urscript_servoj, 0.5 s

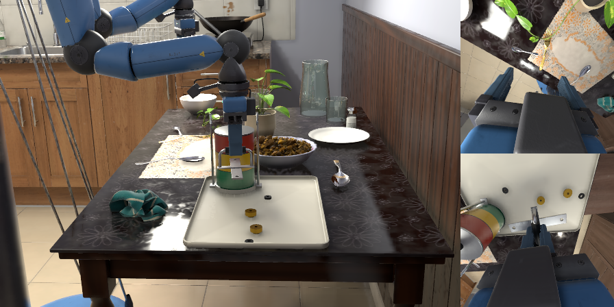R joints 24 5 92 0 -97 -8, 436 -377 161, 0 -1 -100, -29 -96 1, 15. L joints 16 18 96 0 -115 -16, 515 343 281, 0 0 -100, 0 -100 0, 94. Torso joints 834. Base. Camera 45 -1526 525, 30 91 -29, 95 -32 -3
servoj([0.4222, 0.0925, 1.6067, -0.0053, -1.6950, -0.1315]) # right
rq_move(215) # right
servoj([0.2853, 0.3192, 1.6808, -0.0005, -2.0003, -0.2855]) # left
rq_move(0) # left
set_torso([0.834])
set_base([0.000, 0.000, 0.0000])

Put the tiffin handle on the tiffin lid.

servoj([0.2360, 0.0983, 1.8875, -0.0035, -1.8832, -0.6372]) # right
rq_move(255) # right
set_base([0.000, 0.000, -0.0001])
